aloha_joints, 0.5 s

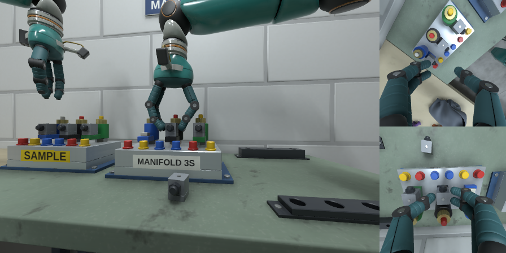R joints 137 32 -82 84 112 -89 -10, 466 78 109, -1 3 -100, -2 100 3, 28, tips 0 -23 145, 12 23 146, -12 22 147. L joints 130 98 -76 96 -70 109 -110, 463 397 194, 1 0 -100, -77 -63 -1, 45, tips 0 31 145, 12 -31 147, -12 -31 146. Torso joints 369. Base. Head 6 0. Camera 183 9 104, 99 10 0, 10 -99 0
[2.275, 1.712, -1.329, 1.681, -1.218, 1.902, -1.918, 0.36, 0.000, 0.031, 0.145, 0.012, -0.031, 0.147, -0.012, -0.031, 0.146, 2.394, 0.566, -1.427, 1.460, 1.952, -1.547, -0.182, 0.22, 0.000, -0.023, 0.145, 0.012, 0.023, 0.146, -0.012, 0.022, 0.147, 0.369, 0.000, 0.000, 0.000, 0.103, 0.002]

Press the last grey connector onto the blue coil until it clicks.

[2.274, 1.712, -1.329, 1.682, -1.218, 1.902, -1.918, 0.36, 0.000, 0.032, 0.145, 0.012, -0.031, 0.147, -0.012, -0.030, 0.146, 2.404, 0.566, -1.419, 1.449, 1.960, -1.563, -0.186, 0.29, 0.000, -0.027, 0.145, 0.012, 0.027, 0.147, -0.012, 0.026, 0.147, 0.369, 0.000, 0.000, 0.000, 0.103, 0.000]
